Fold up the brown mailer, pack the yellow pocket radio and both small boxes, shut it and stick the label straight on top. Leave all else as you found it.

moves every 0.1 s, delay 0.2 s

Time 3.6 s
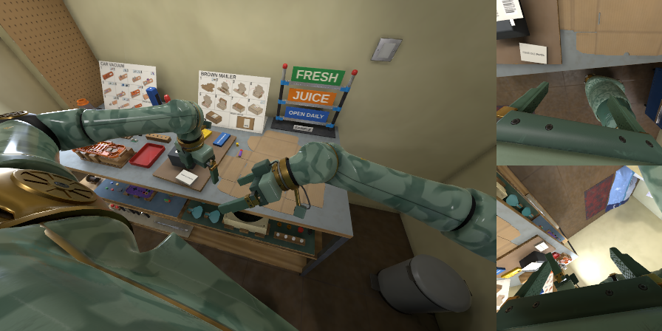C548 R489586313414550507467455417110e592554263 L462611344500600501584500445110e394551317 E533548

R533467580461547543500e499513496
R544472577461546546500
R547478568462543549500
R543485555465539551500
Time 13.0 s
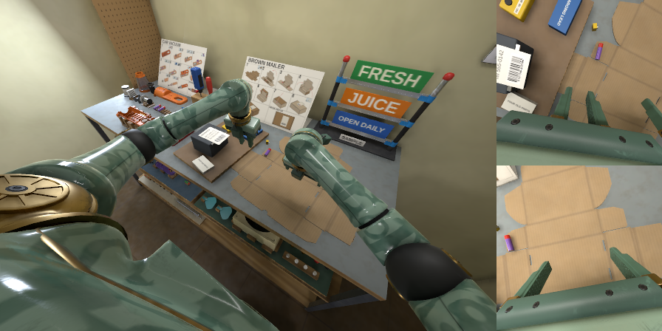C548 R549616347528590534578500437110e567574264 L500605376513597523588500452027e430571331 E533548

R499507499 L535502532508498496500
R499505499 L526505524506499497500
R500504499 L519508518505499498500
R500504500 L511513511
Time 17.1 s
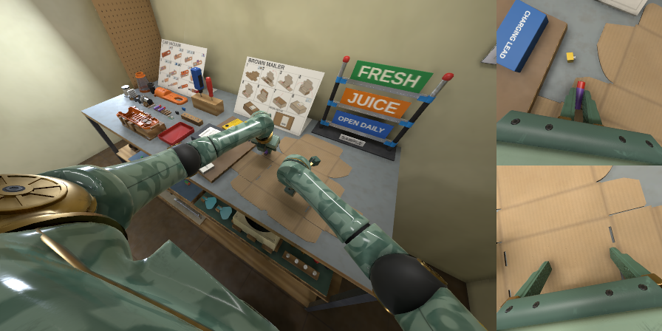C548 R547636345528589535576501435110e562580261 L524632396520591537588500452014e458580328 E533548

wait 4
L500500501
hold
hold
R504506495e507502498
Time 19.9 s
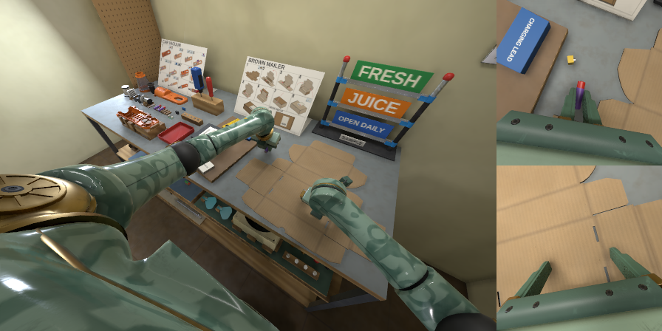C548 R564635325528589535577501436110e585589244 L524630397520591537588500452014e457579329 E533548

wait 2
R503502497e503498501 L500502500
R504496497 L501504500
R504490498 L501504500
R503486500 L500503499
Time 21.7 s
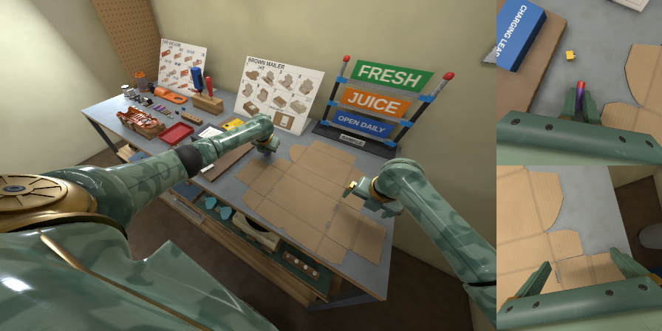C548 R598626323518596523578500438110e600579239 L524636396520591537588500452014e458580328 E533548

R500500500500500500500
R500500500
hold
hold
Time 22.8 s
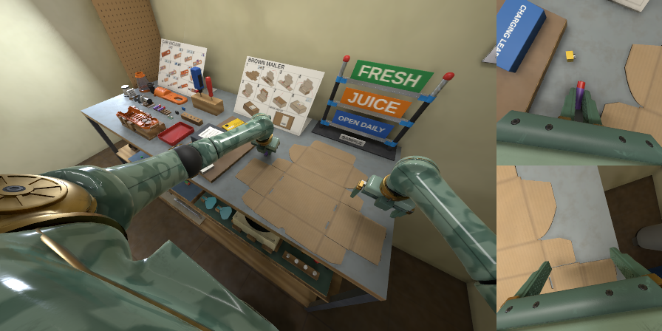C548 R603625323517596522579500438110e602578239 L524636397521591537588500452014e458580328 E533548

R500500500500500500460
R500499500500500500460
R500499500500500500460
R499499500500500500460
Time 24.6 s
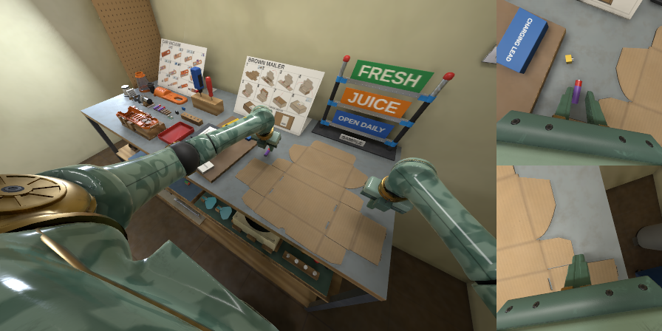C548 R603627323517596522579500438000e601578239 L524628395521591535586500450025e457579329 E533548

R500503499 L504502476492509505500
L503501481494507504500
L501500491
L500500497
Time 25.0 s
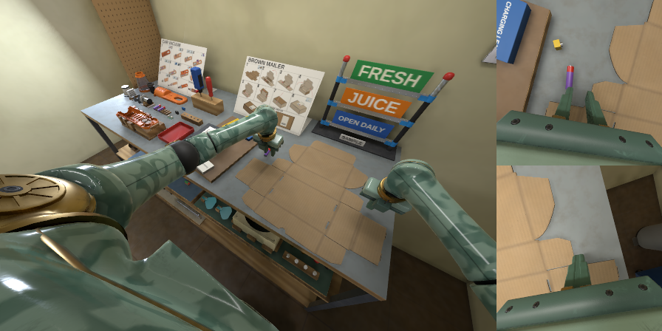C548 R603628323517596521579500438000e601579239 L525628388518595526582500442025e457578329 E533548

hold
R500500500
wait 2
L499499499
hold
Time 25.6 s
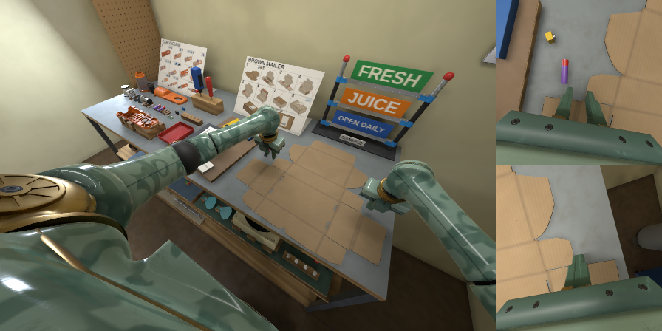C548 R603629323517596522579500438000e601579239 L526629384517596522579500439025e457578329 E533548

hold
L500499500
hold
R500501499 L500501499500500500476
R500510499 L500511499
R500520498 L500520499
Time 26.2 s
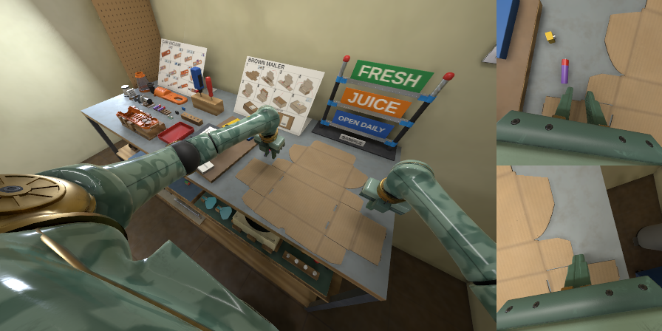C548 R603629323517596522579500438000e601579239 L526628384517596522579500439025e457578329 E533548

R500521499 L500520499
R499515498 L500514498
R495507494 L496507493
R492506488 L492503488
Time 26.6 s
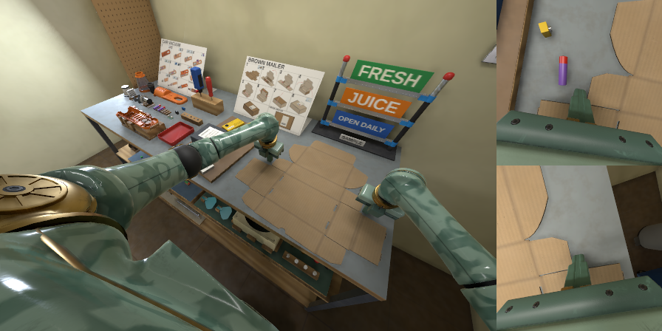C548 R603636323517596521579500438000e599581239 L526636384517596522579500439000e458580327 E533548

R492506480499499501500e509505484 L491503479
R494506473 L492503472499499501500
R496506468497499501500 L493503467
R498506466496498501500 L494503466499499501500
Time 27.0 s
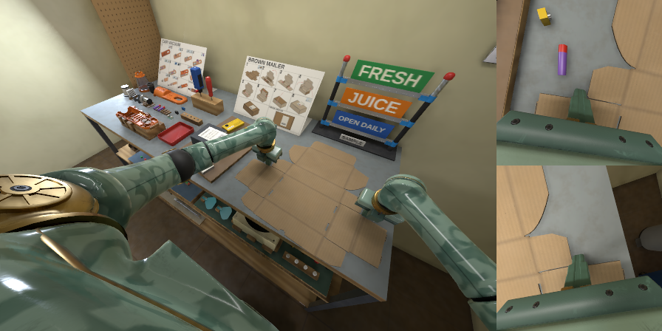C548 R601636319518595525579501439000e601582234 L523636378518596523579500439000e453583326 E533548

R498506466 L494503466498499501500
R498506466497499501500 L494503465498499501500
R499506465496499501500 L494503465498498501500
R499506466497498501500 L494503466
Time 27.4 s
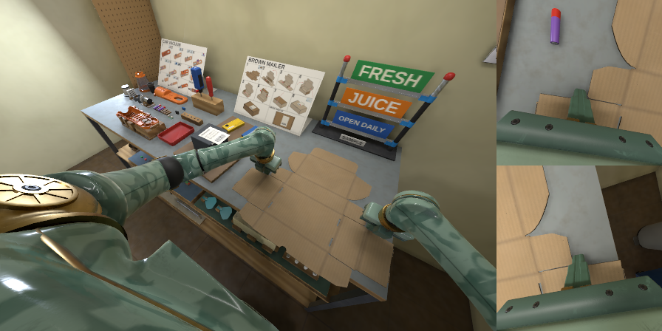C548 R600636307517595525580501441000e606584224 L521636365517596523580500441000e446587323 E533548

R499506467497498501500 L495503466499499500500
R499506466 L495503465499499500500
R499506470497499500500 L495503469499499501500
R499503477 L496499476
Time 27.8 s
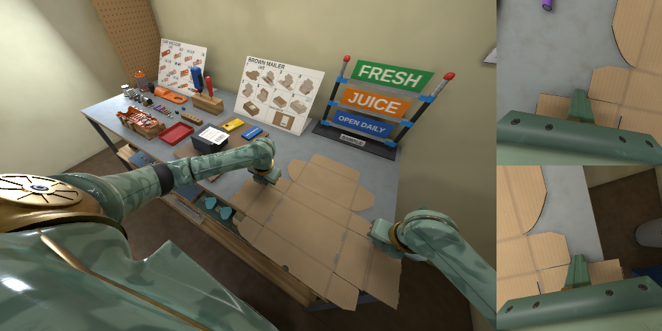C548 R600636296516596525582501443000e610584213 L519636352517596524582500443000e440589320 E533548

R501487487 L499484487
R503472496 L502468498
R502476501 L502475502
R500491500 L500491502
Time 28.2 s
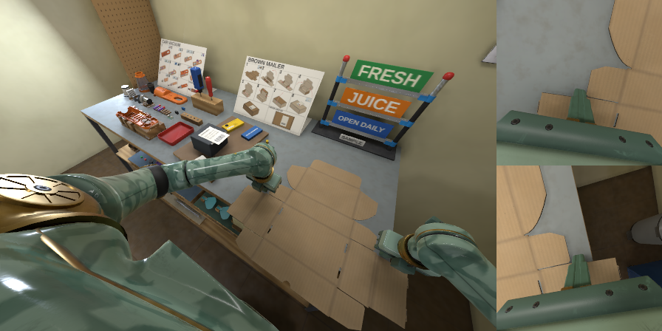C548 R600632289516596524582501443000e613583206 L518632344516596523582500443000e437590319 E533548

R500498500
L500499500
hold
hold
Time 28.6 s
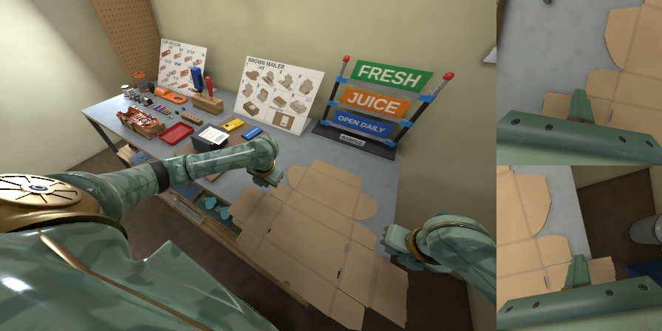C548 R600628289516596523582500443000e614580208 L518628345516596523582500443000e438588322 E533548

E492501
R500500499500499500500 E468503
E438505
E416507
E414507
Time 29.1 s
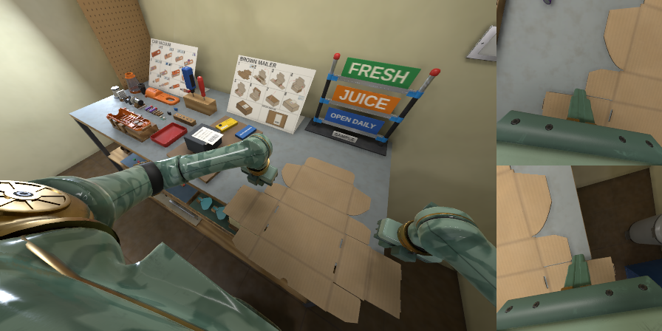C548 R596628296514596524587500450000e616580216 L510627346514596524586500449000e432588317 E529548

E433506
hold
hold
hold
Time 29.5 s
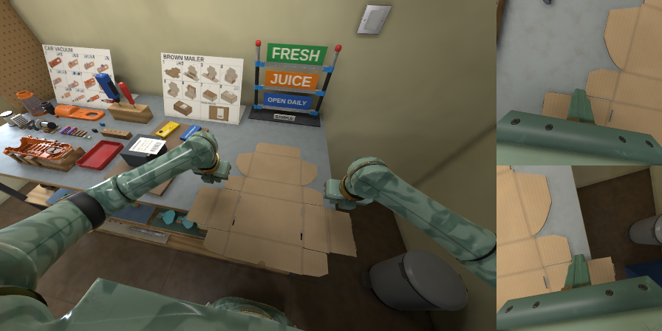C550 R569627324505596527598500481000e614580255 L471627343505596527598500481000e408587290 E510550

hold
hold
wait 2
R489500494498500500540 L500497502494492496500
R477500487496500501540 L500494504487483491500
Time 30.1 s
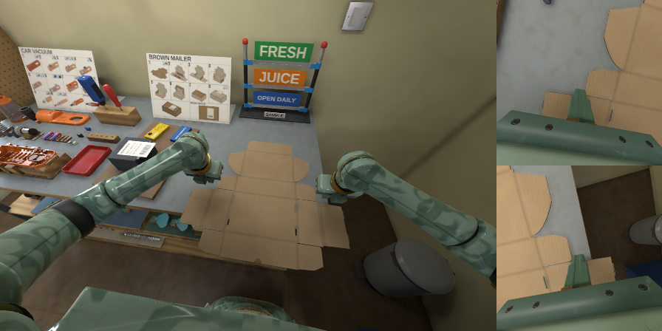C550 R566627327504596528599500485000e614580259 L468627342504596527599500484000e406587287 E508550

R468501482496500501540 L499492506482477487500
R464501479495500501540 L498490507480473485500
R462501477494500500540 L499489507479471484500
R461501477494500500530 L499490507478471484500
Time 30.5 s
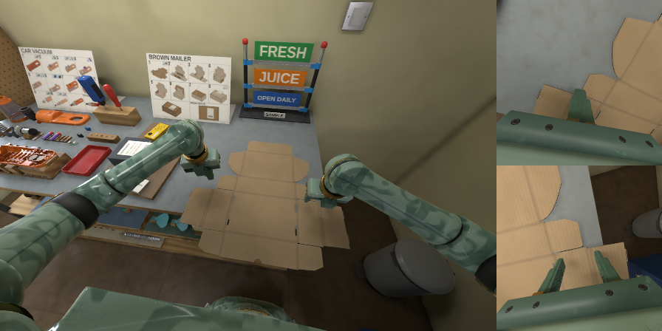C550 R555628320503597523599500485071e610581262 L468624344514599509598485512000e407585290 E508550

R461502477494500501500 L499492507478471484500
R461501477494500501500 L499496507479471484500
R461501477494500501500 L500500507479472484500
R462501477494500501500 L500505506479472483500
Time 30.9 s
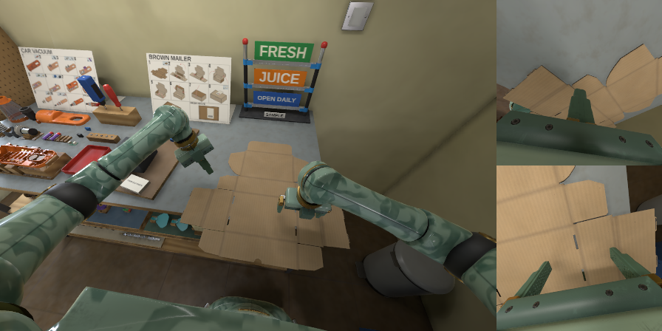C550 R541629312503599515599500485110e602584268 L467621347535593490580475554000e406581293 E508550

R462502477494500501500 L501510506479471483500e502512491
R462502478494500501500 L500514506479472485500e504514489
R467501481495500501500 L501514505482476487500
R474500484496500502500 L501512504486481489500
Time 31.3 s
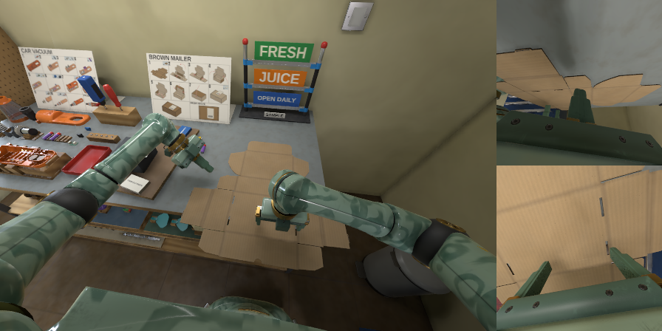C550 R522630301501600505599499485110e590585275 L467624350566574484538486592000e406583291 E508550

R486500491 L500506502492489494500
R495500496 L500502501
R500499499499500500500 L500500500
hold
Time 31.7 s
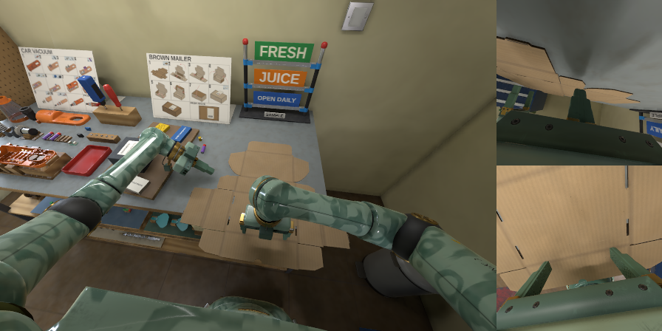C550 R513630296500600500599500484110e582586278 L468628352578561488515500599000e407587288 E508550

hold
R500509501 L500503499
R501517503501499500500 L501506499
R501516502503499500500 L501507499
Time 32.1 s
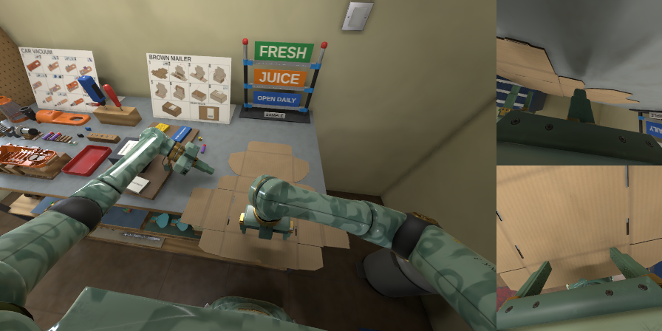C550 R512630295500600499599500484110e582586278 L468628352578562488515500599000e407587288 E508550

R501511501505500499500e499511490 L501506499
R501508501508500499500 L501506499
R500507501508500499500 L503506499
R500505500505500499500 L513504498
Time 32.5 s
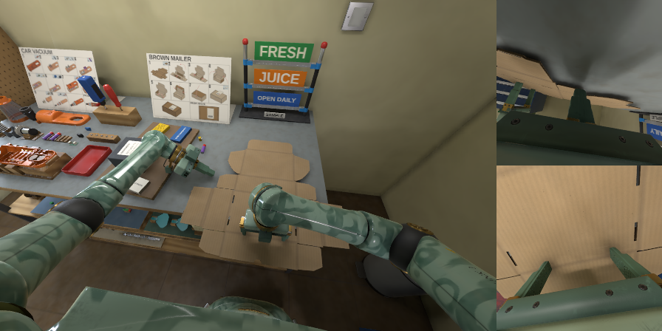C550 R513636296500600503599500485110e581590274 L468631352578562488515500599000e408588288 E508550

L522501497
L521496497
R501499499 L515493498
R500493499501500499500 L508495499
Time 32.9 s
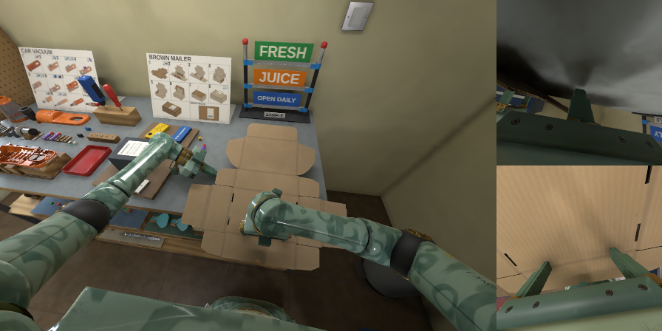C550 R512638297501599512599501485110e581592272 L474633351578562488515500599000e411589288 E508550

R500487499502500499500
R500483500503500499500
R501484501503500499500
R501487506504500499500
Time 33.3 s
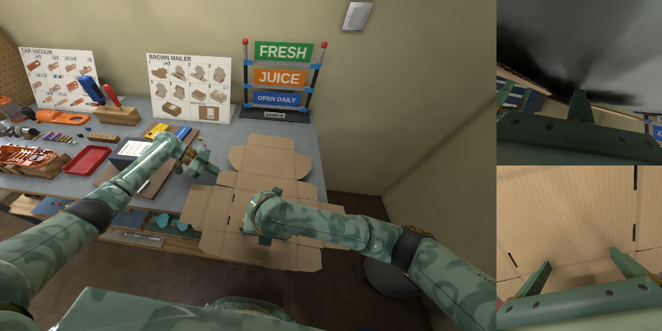C550 R513634296502599514599500485110e581591273 L477631350578562488515500599000e412590288 E508550

R502491513504500500500
R503495522504500500500
R504499527504500499500
R504502526504500499500
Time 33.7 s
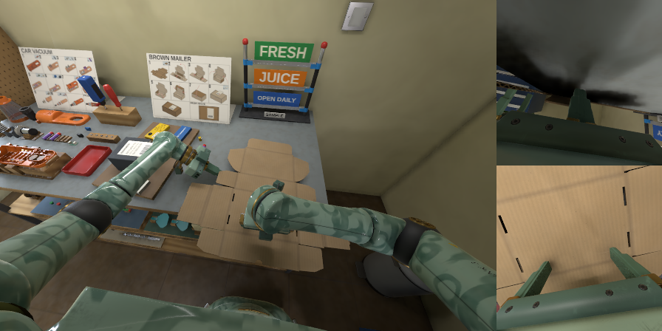C550 R513629301503598520599500485110e582588276 L477631350578562488515500599000e412590288 E508550

R504505521504500500500
R502510514
R501513508
R501513504501500500500
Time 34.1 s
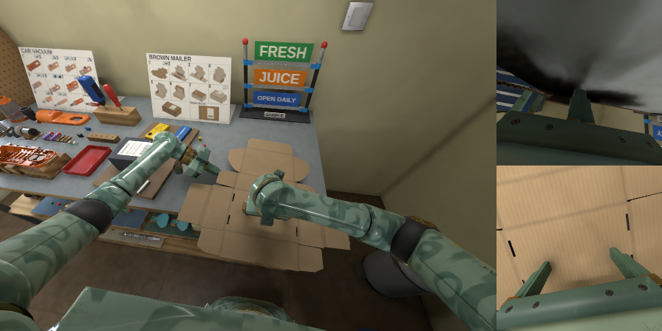C550 R515631311504597525599500485110e582587277 L477631350578562488515500599000e412590288 E508550

R501512502
R501509500
L500500500
hold
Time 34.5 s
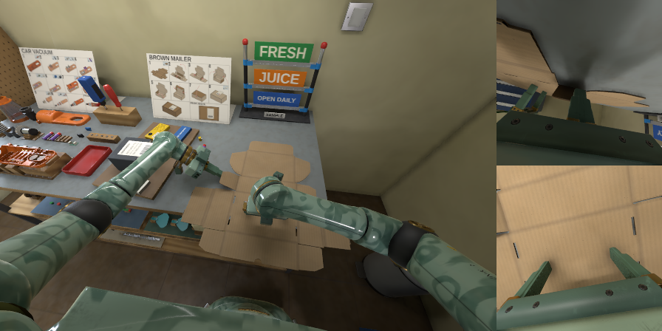C550 R515635314503597526599501485110e581589276 L477631351578562489515500599000e412590288 E508550

hold
L508492497
L517485494500501500500
L523482491
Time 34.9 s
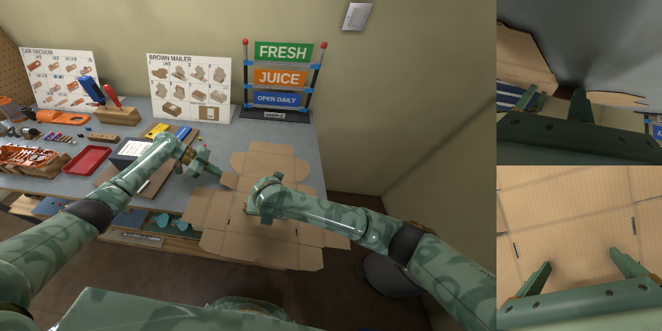C550 R515635313503597526599501485110e581589276 L478631350578562489515500599000e412590288 E508550

L526482490
L528490491
L530500493
L530510494
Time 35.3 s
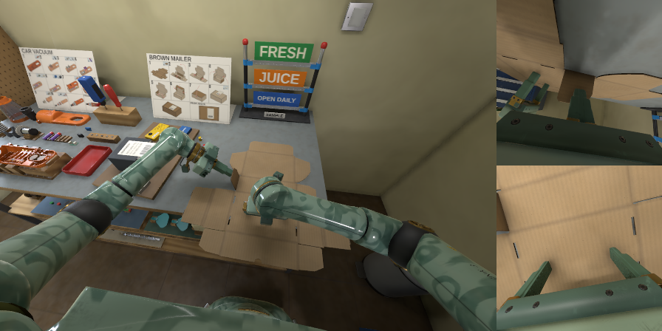C550 R515635313503597526599501485110e581589276 L488624346578562488515500599000e412590288 E508550

L527518495
L520522496
L513522497
L507514498
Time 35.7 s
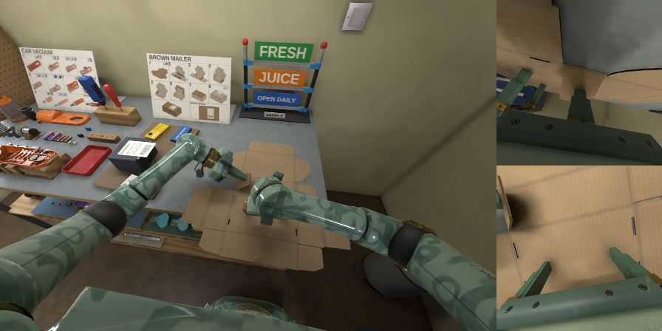C550 R515635313503597526599501485110e581589276 L500629344578562488516500599000e418593288 E508550

L502503500500500500500
L496494501e498500499
L491484502
L484479504
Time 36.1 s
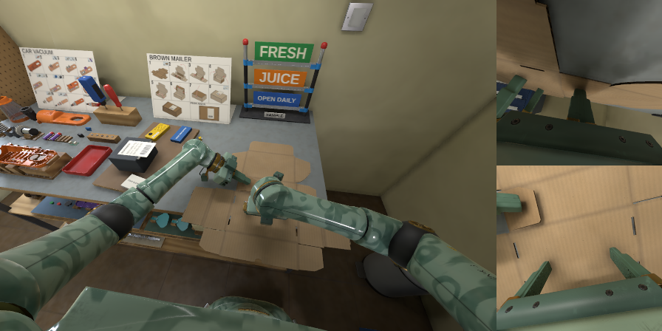C550 R515635313503597526599501485110e581589276 L502633343578562488516500599000e422594288 E508550

L480481504
L481486501
L482491496
L480495488
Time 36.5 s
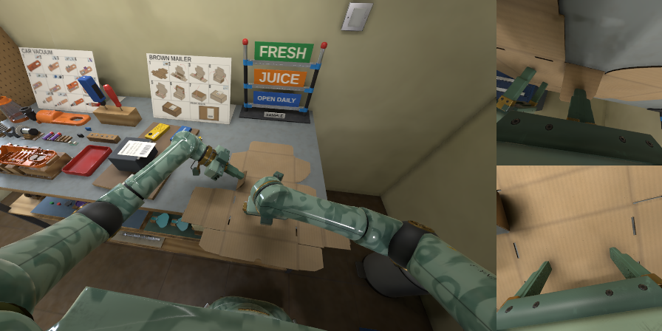C550 R515635313503597526599501485110e581589276 L495625345578562488515500599000e417592288 E508550

L476496481
L469496471499500499500
L465496462499501497500e461499464
L467499452499501494500e461500454
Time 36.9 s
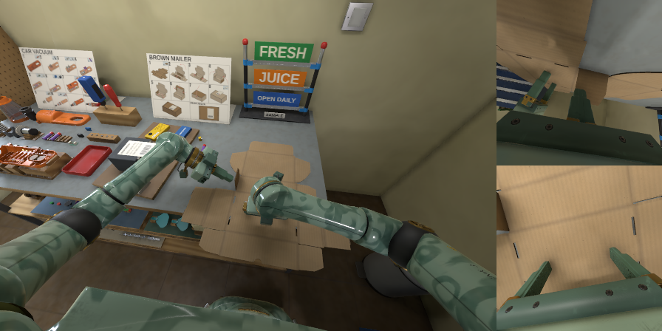C550 R515635313503597526599501485110e581589276 L487622340578562488515500599000e407591283 E508550

L472502445498501492500e463497448
L475503442498501489500e467495444
L476504442497500486500e474493442
L476507443496500482500e483494441
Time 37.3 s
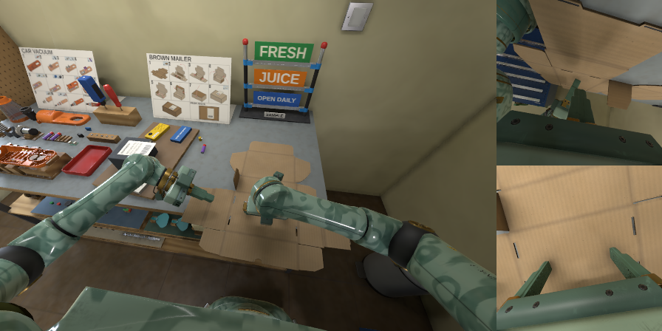C550 R515635313503597526599501485110e581589276 L471622316583554487515499599000e390590264 E508550

L478507446497501480500e492497446
L482507456497501482500
L488507467497500486500
L496509476498500489500
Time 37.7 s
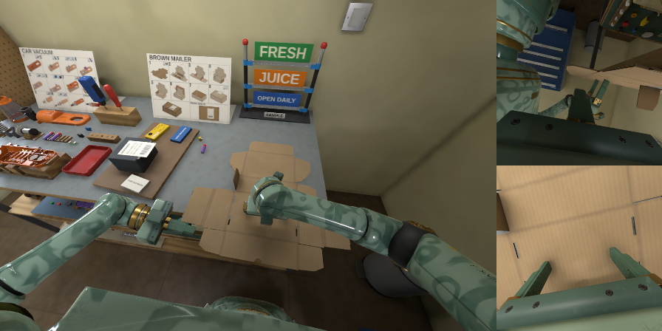C550 R515635313503597526599501485110e581589276 L461625292594531485515499599000e382588239 E508550

L503513482499501492500
L510516487499501494500
L515519490499500496500
L519522491499500497500
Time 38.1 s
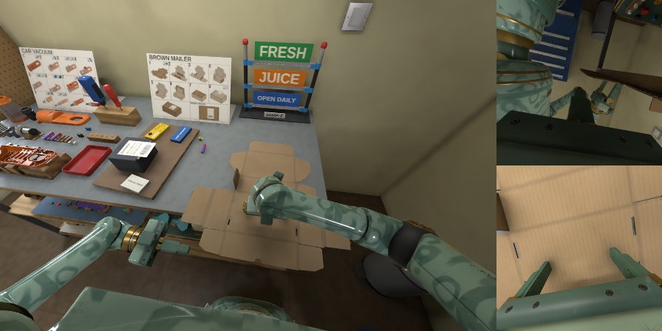C550 R515635313503597526599501485110e581589276 L460629283597517485516499599000e384589229 E508550

L520523492499500497500
L519519495499500497500
L518513499
L519507505e516512503
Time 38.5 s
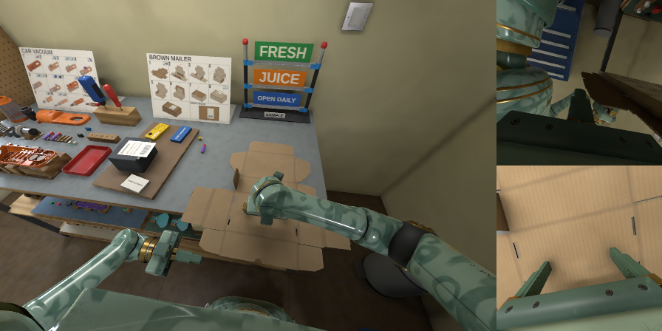C550 R515635313503597526599501485110e581589276 L467638279598511484516500599000e391596228 E508550

L521502510500500500500
L522500513
L522500513500499500500
L517497510500497501500
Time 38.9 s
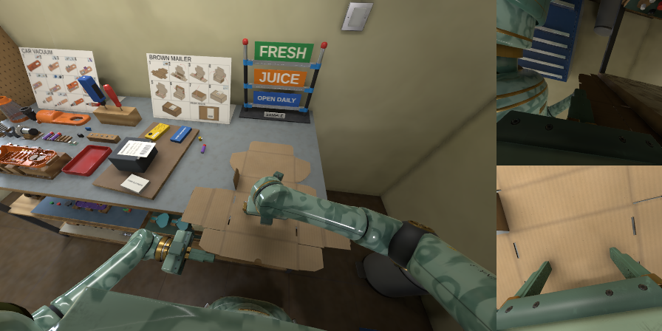C550 R515635313503597526599501485110e581589276 L476641281598508484516500599000e398602230 E508550

L511493507500495501500
L504487503500494502500
L501481501501494505500
L501473504501495509500
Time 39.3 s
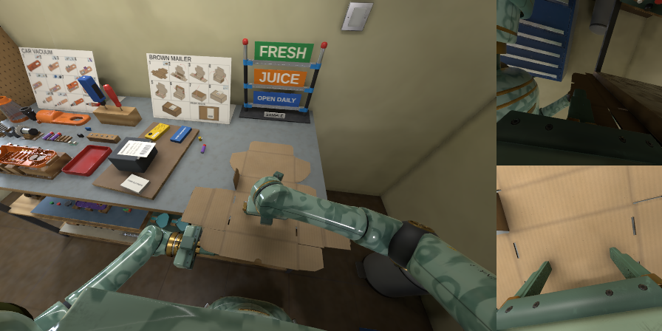C550 R515635313503597526599501485110e581589276 L484639285599509489511500599000e402604231 E508550

L502466511500495510500e482488499
L504466521500496509500
L506472528501498507500
L505483530501500505500
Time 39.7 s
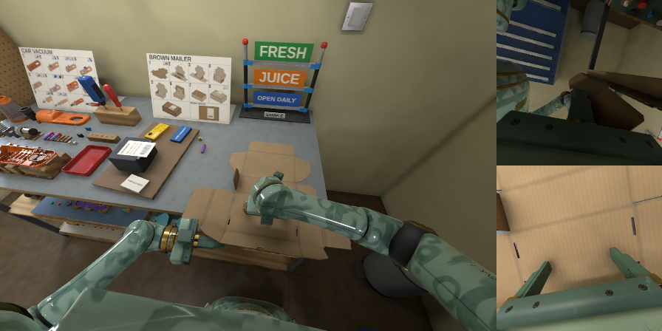C550 R515635313503597526599501485110e582589276 L484628288597523497503501600000e396600228 E508550

L504492527500500504500
L502497517
L500499505
L498501492501499498500
